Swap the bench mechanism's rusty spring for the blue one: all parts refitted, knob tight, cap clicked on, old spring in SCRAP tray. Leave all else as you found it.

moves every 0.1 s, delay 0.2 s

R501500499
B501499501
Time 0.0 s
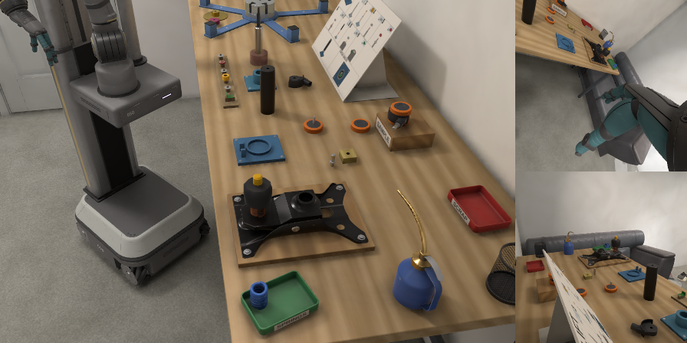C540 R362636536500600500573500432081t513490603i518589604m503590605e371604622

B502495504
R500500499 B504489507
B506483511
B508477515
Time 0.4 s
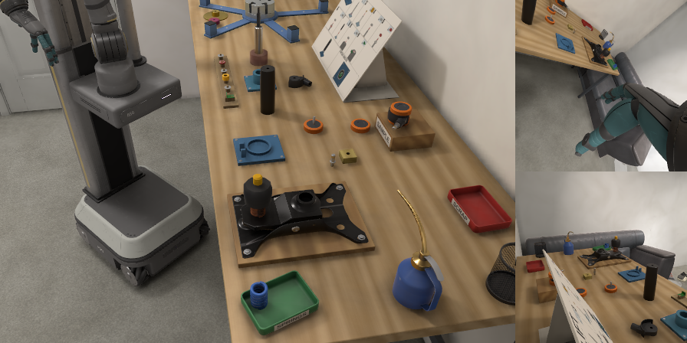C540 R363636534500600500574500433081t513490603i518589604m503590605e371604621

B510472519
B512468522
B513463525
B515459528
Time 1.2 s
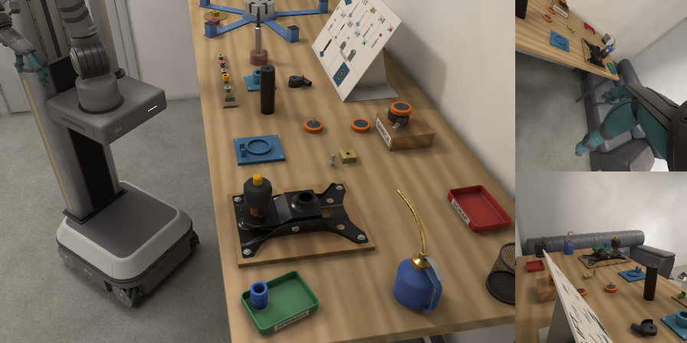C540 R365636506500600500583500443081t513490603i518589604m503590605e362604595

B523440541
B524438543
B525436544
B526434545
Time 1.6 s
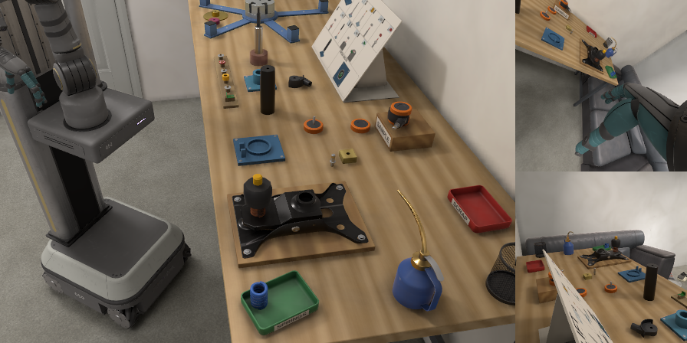C540 R371636481500600500589500454081t513490603i518589604m503590605e357604569

B526433547
B527432547
B527431547
B527431547
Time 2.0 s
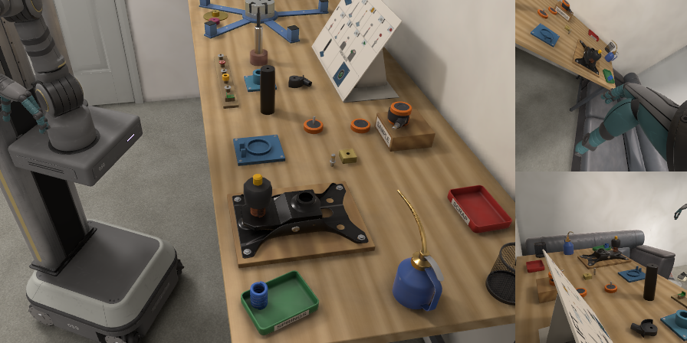C540 R381636454500600500594500467081t513490603i518589604m503590605e356604540

B527432547
B527433547
B526434546
B525435544
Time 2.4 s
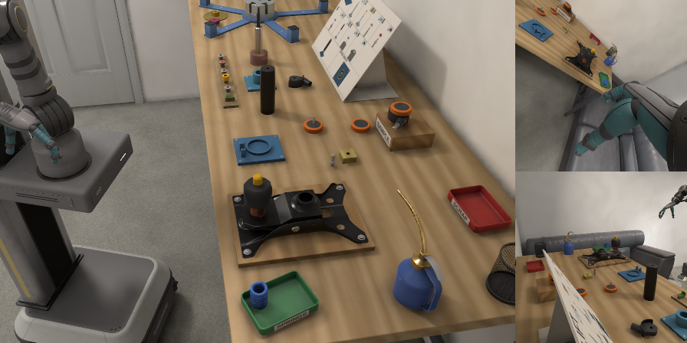C540 R396636427500600500598500480081t513490603i518589604m503590605e358604509

B524438542
B523441541
B522443539
B520446537
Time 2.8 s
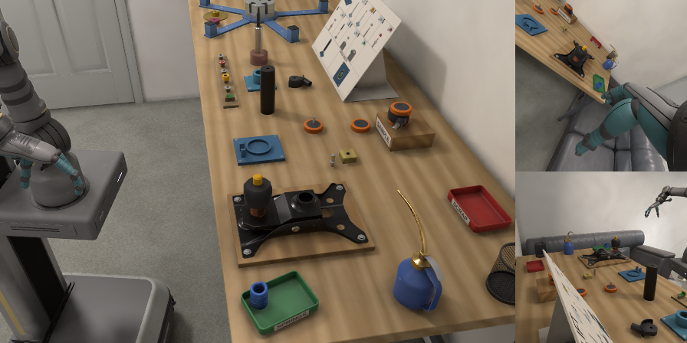C540 R412636405500600500600500494081t513490603i518589604m503590605e364604481

B519450534
B517454531
B515459529
B514463526
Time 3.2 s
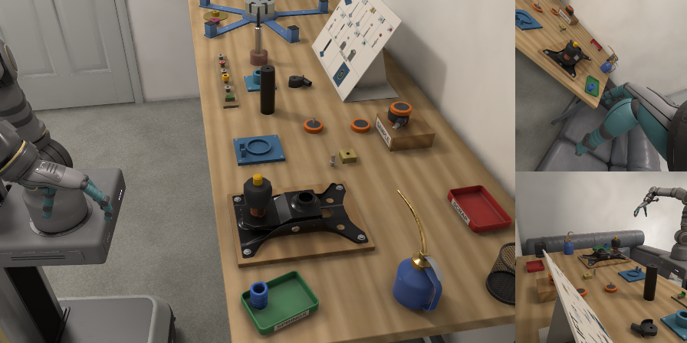C540 R426636390500600500600500503081t513490603i518589604m503590605e373604458

B512468522
B510473518
B508478515
B506483511
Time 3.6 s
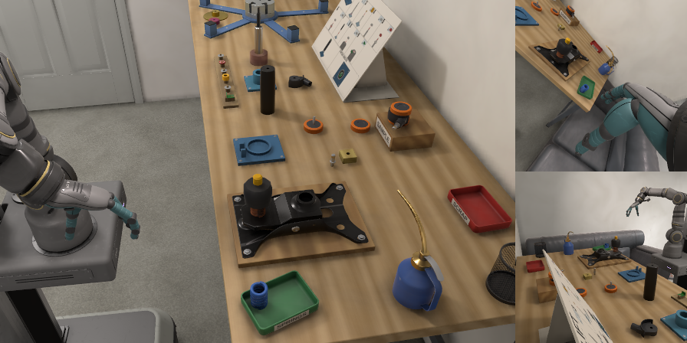C540 R440637378500600500599500512081t513490603i518589604m503590605e380604442

B504489508
B502494504
hold
hold
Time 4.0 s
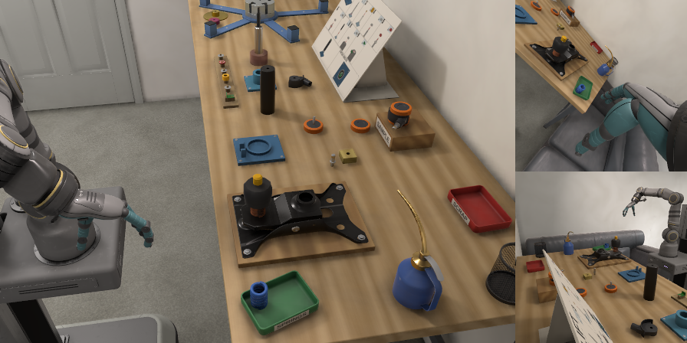C540 R445637374500600500599500515081t513490603i518589604m503590605e384604435

hold
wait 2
Rm500499500
Ri498500500m500484499
Ri496500500m500463488
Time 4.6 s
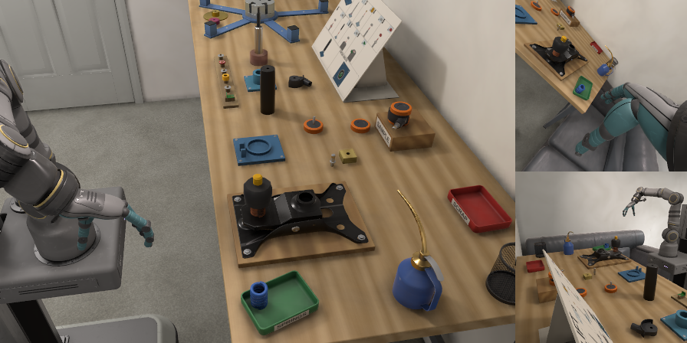C540 R445636374500600500599500515081t513490603i518589604m503590605e384604435

Ri496500500m501454468
Ri497500500m502466463
hold
hold
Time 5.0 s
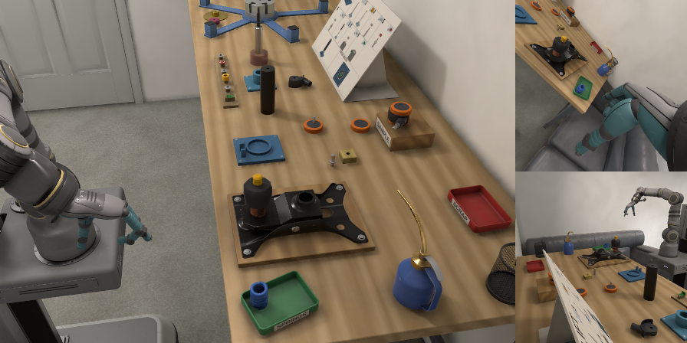C540 R445636374500600500599500515065t513490603i514589604m504545583e384604435

Rm500499494
hold
R506501507t500506501i500495501
R515503518500501500500t500511501i500489501
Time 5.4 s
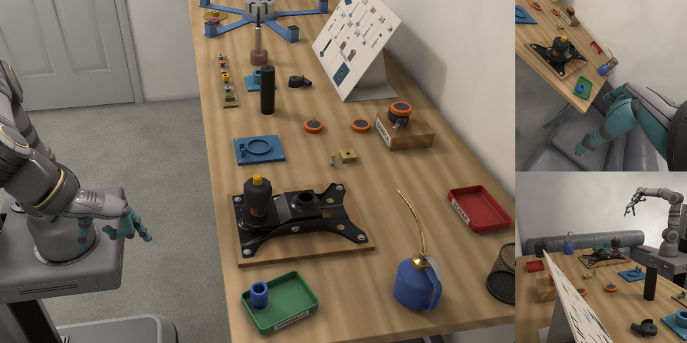C540 R445636374500600500599500515061t513489603i513589604m505537564e384604435

R526505532t500512501i500487501
R534506543500502500500t500512500i500487500
R539507549500502500500t500512500i500488500
R541507551500502500500t500512500i500494500
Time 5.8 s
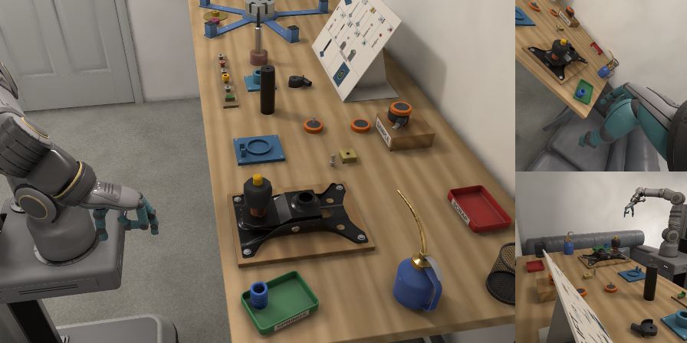C540 R451638382500600500599500514043t513501605i513576605m505537563e381604436

R541508552500502500500t500512499i500488499m500500498
R541508552500502500500t499500500i500498500m500500499
R541508552t500501500i500497500
R541508552500502499500i500502500m500500501
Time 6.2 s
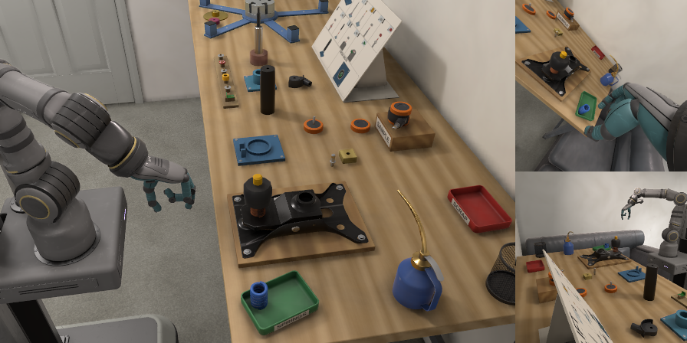C540 R466640400500600500599500511022t513515604i513563605m505537562e377605438

R541508551
R541508552501502500500
R541508551501502500500
R541508552500502500500
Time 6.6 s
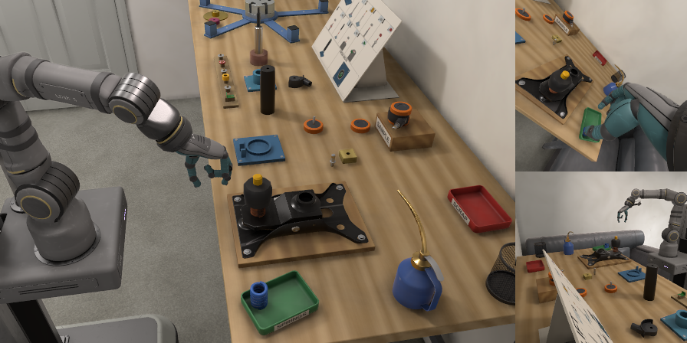C540 R480643419500600499600500509024t513514604i513564605m505536562e380604439

R539512550500502499500
R537518548500502499500
R529526536
R518531522
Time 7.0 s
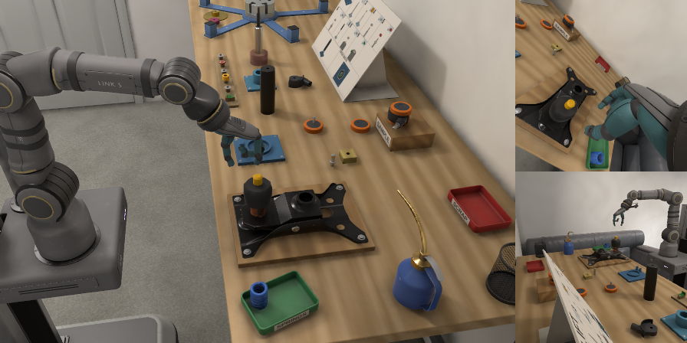C540 R495647438499600500600501506024t513514604i513565605m505537562e390604439

R508526509
hold
hold
hold
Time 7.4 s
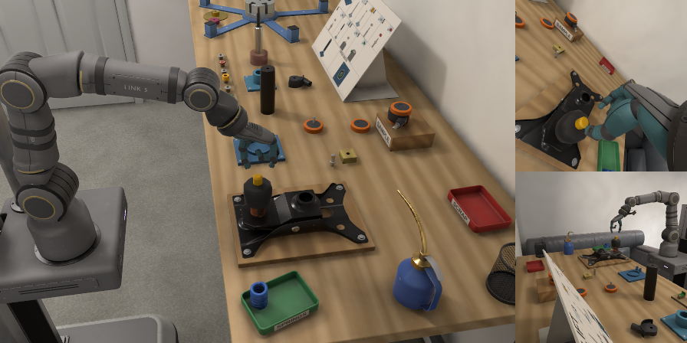C540 R501657446500600500600500505024t513514604i513565605m505537563e397604440

R500500499
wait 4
R500509500
R499517500t500503500i500498500
R498523500t500505500i500496500
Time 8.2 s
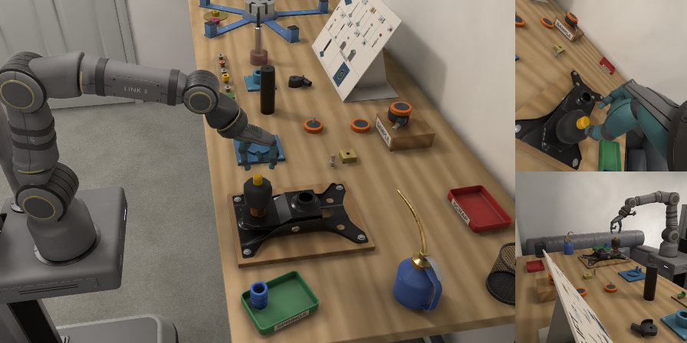C540 R501657446500600500600500505024t513514604i513565605m505537563e397604440

R498522499t500505500
R499515499t500504500i500496500
Rt500504500i500496500
Rt500504500
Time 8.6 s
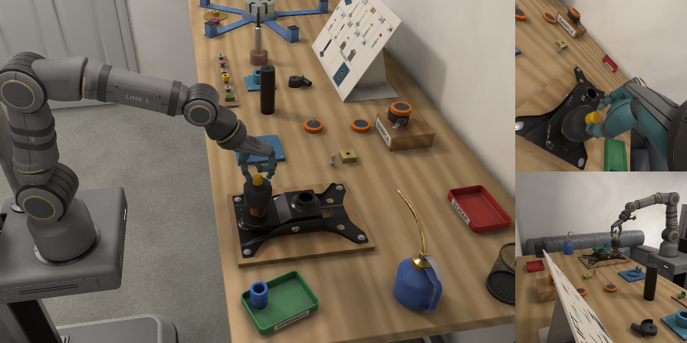C540 R500665446500600500600500505018t513519604i513561605m505537562e397604440

Rt500504500i500496500
Rt500504500
Rt500499500i500496500
Ri500496500
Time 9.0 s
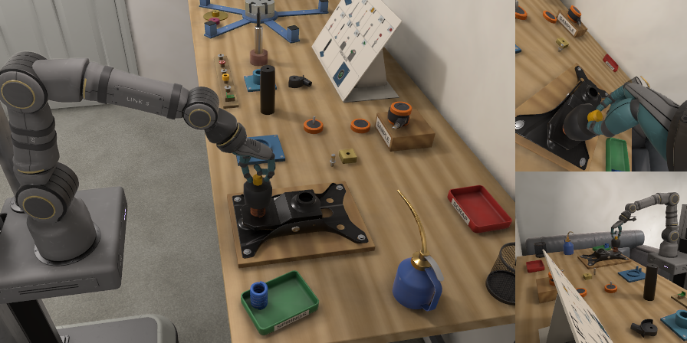C540 R500666445500600500600500505012t513523605i513557605m505537562e397604440

Ri500496500
Ri500496500
Rt500501500i500499500
Rt501515496i502488496m500500499
Rt503525491i504478490m500500497
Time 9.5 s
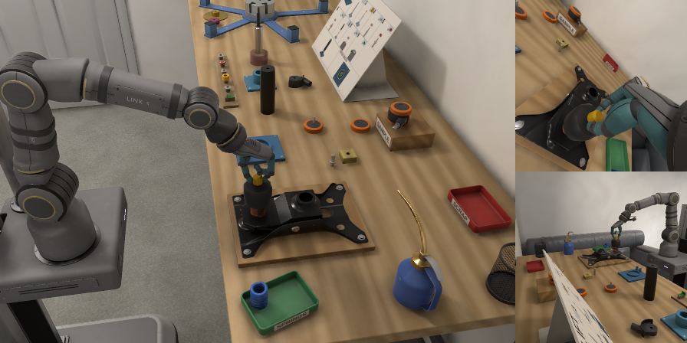C540 R500666445500600500600500505011t513521605i513553605m505537562e397604440

Rt502520493i503482492
Rt501521493i503480492m500500497
Rt501521492m500500497
Rt502525490i499478489
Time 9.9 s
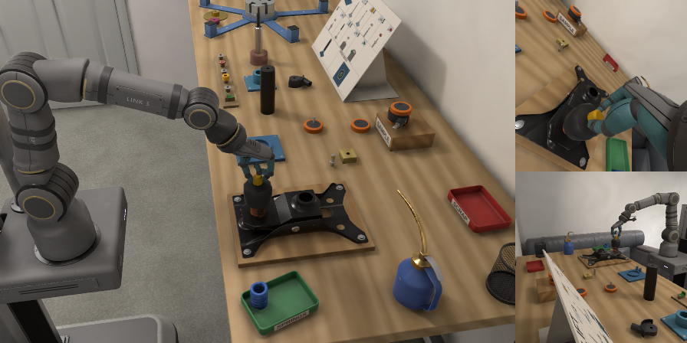C540 R500666445500600500600500505007t514525604i514551605m505537560e397604440

Rt504527488i493484491m500500497
Rt505529486i496480488
R503498493500501500500t506530484i502475484m500500498
Rm500500498
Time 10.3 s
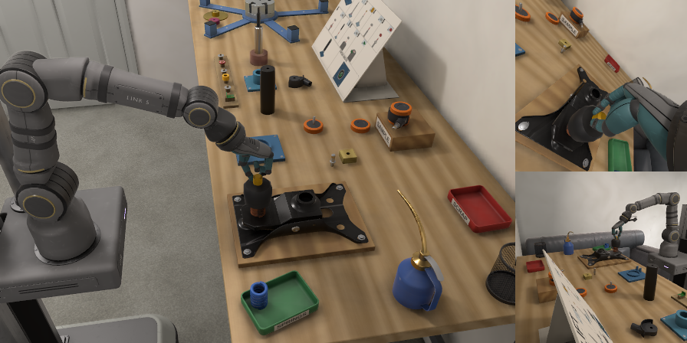C540 R500666447500600500600500506000t511528603i517545604m505537557e397604440

R501498490t500521488i504476484m500500498
Rt499518490
Rt497510495i502485491m500500501
Rt494493503i499502500m500500504
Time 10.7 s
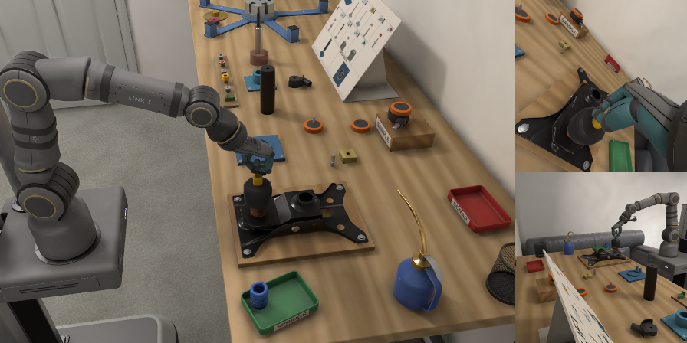C540 R500666448500600501600500506000t519541599i515542602m505537554e398604440

Rt493480505i498515503m500500507
Rt493480505i498515502m500498504
Rt491478504i498514501m500499503
Rt489477504i499506500m500500502
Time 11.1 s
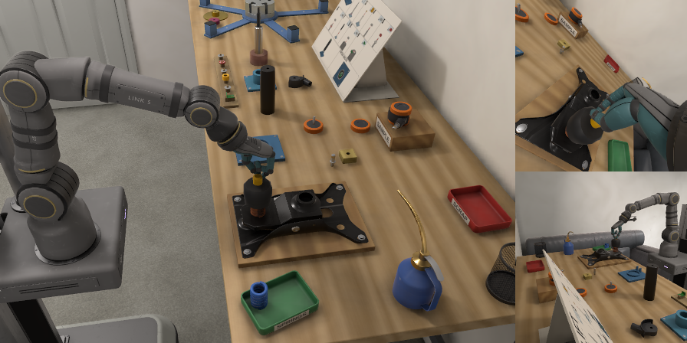C540 R501666447500600500600500505000t522537600i514551605m505536559e398604440

Rt487483501
Rt495495500i500499500
Rt500503500m500501501
Rt503506500
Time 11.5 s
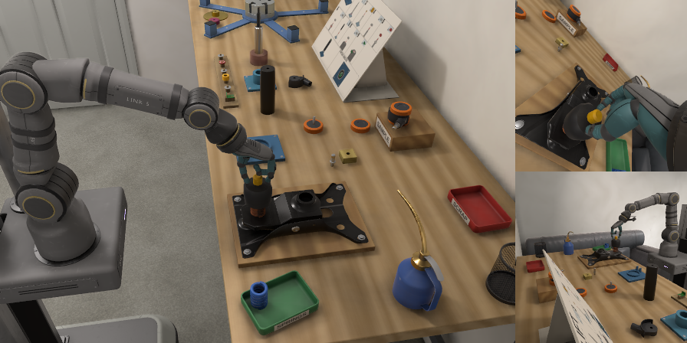C540 R500666445500600500600500505022t511514604i513560605m505536561e398604440

hold
hold
Ri500498500
R501500498t500503500i500496500
Rt500503500i500496500
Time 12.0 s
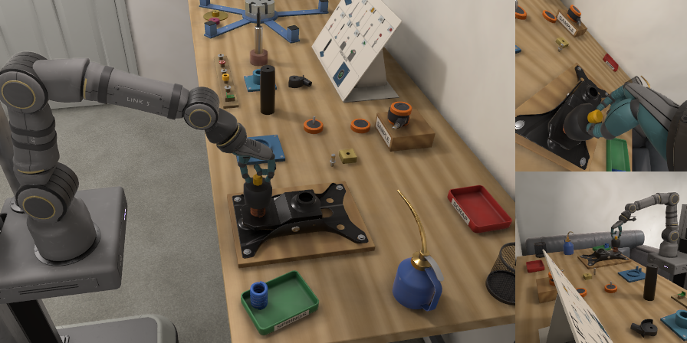C540 R500666445500600500600500505017t513519604i513559605m505537562e398604440

Rt500504500i500496500
Rt500504500i500496500
R500499500i500496500
Rt500498500i500496500
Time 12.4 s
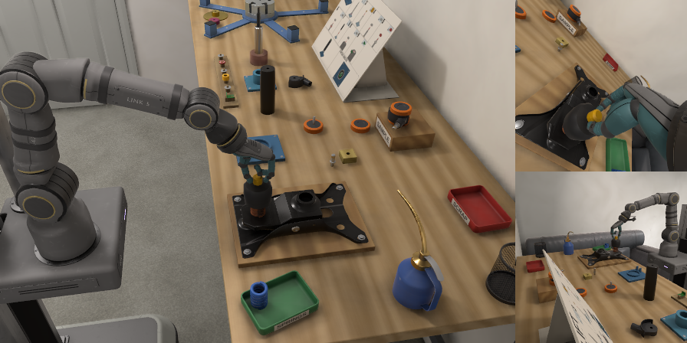C540 R500666445500600500600500505011t513522604i513555605m505537562e398604440

Rt500498500
Rt501511498i502490497m500500499
Rt502519495i503484494m500500497
hold
Rt502519493i503481492m500500497
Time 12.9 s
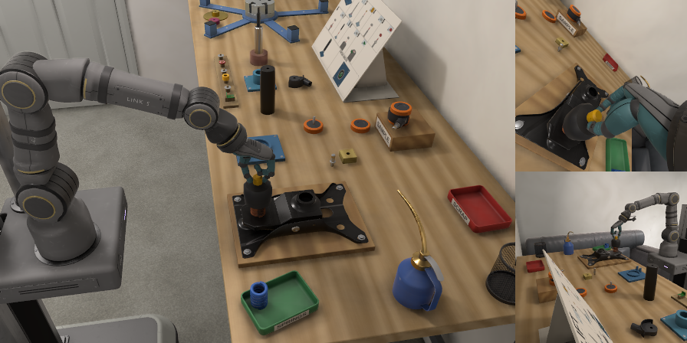C540 R500666445500600500600500505009t513523604i513552605m505537562e398604440

Rt503524491i504477489m500500497
Rt503527488i503473485
R500496501t504530486i503470483m500500497
R500493500t506533483i507469481
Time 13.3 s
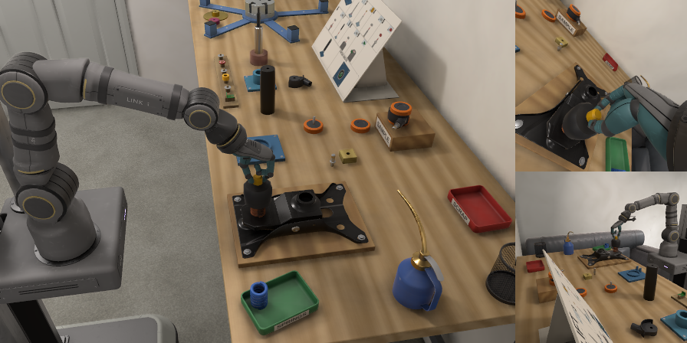C540 R500666445500600500600500505006t513525604i516551605m505537558e398604440

R500490500t506534481i507467479m500500498
R500488500t506534482m500500498
Rt507533482i508467479
R500498501t507522489i505478486m500501498
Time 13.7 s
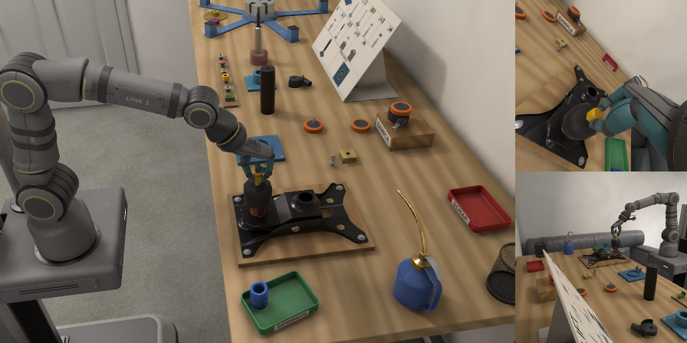C540 R500665445500600500600500505004t512527604i513550605m505537555e397604440

Rt507515492i502490494
Rt503488508i496517511m500499509
Ri497516510
Rt504487506i498512507
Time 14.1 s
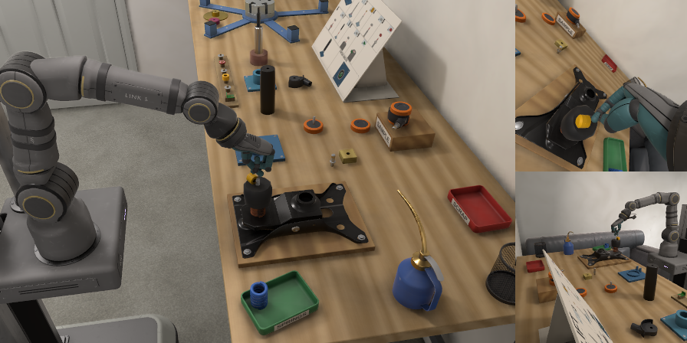C540 R500663445500600500600500505000t509546597i517529595m505538553e397604440

Rt505490504i498508504
Rt505491505
R500497500t505492504
R500490500t505495503i499507503
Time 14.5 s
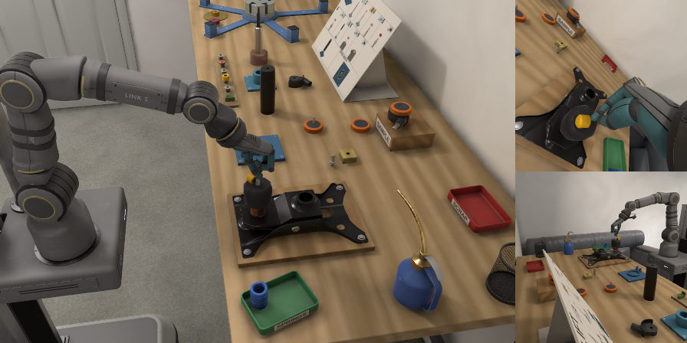C540 R500663445500600500600500505000t507542600i516535602m505536562e397604440

R500484500497498500500t505496501i500504502m500500498
R500485501492495499500
R499491503487493499500t505495502i500504502
R499496503485492498500t504488503i500512504
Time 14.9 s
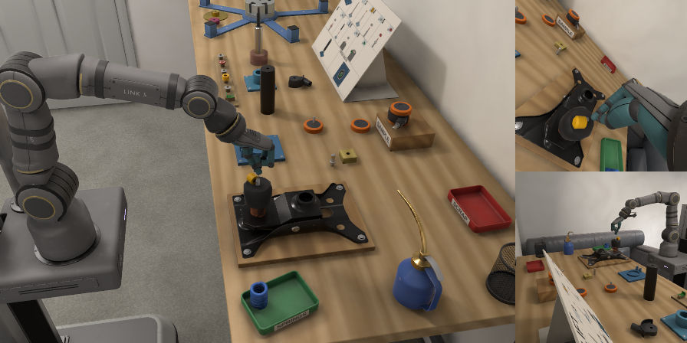C540 R500659445500600498600500506000t507542601i516536603m505536561e397604440

R498499503485491498500t504479503i499523504m500500501
R498501503485491498500t504475502i500522502m500500502
R498502503485492498500t502482501i498520500
R498502503486492497500t501490500
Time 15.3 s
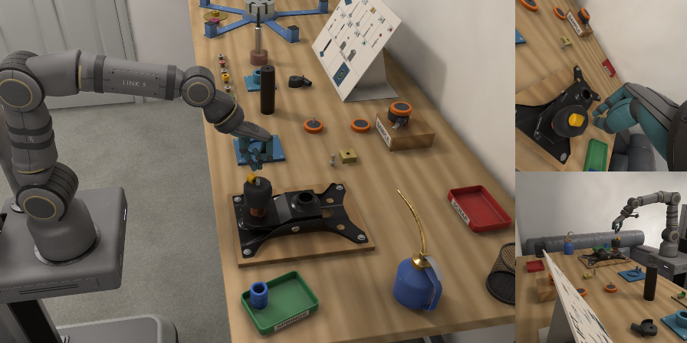C540 R500657446503598480599500517002t510528604i515549607m505536561e395604441

R498501503486492496500
R498502503486491496500i499502499
R498503502486492496500
R498503502486492496500t501500501
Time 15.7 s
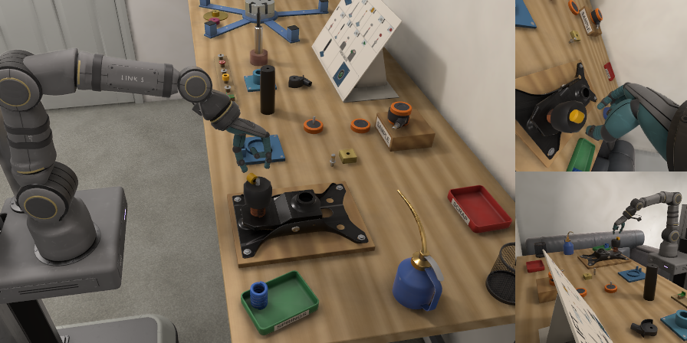C540 R499658446510592463596500527023t511515604i514564606m505536562e393604441

R498503503486492495500
R498503503487491494500
R497503503487491494500
R497503502487492494500
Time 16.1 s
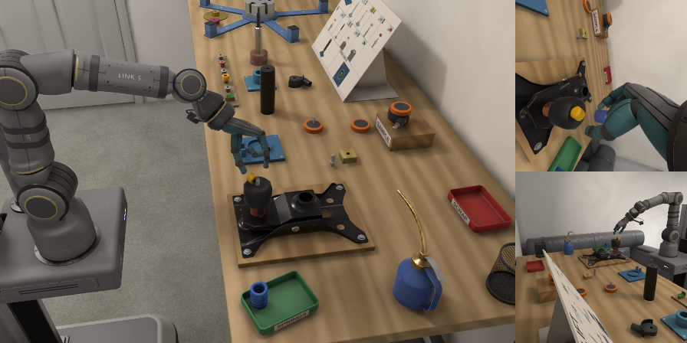C540 R498659447520584449593500537023t512514605i513564605m505536562e391604441

R497503501487492494500
R498504501487492494500
R497503501487492493500
R498504501487492493500
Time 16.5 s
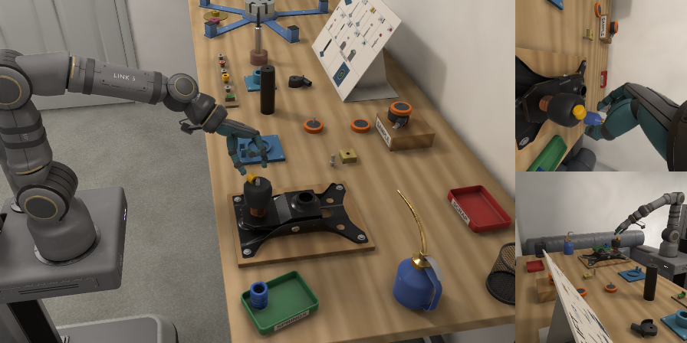C540 R498660447532572439589500546023t512515605i513564605m505536562e388604442

R497504501488492492500
R498504501488492492500
R497504501488492492500
R498503501488492492500
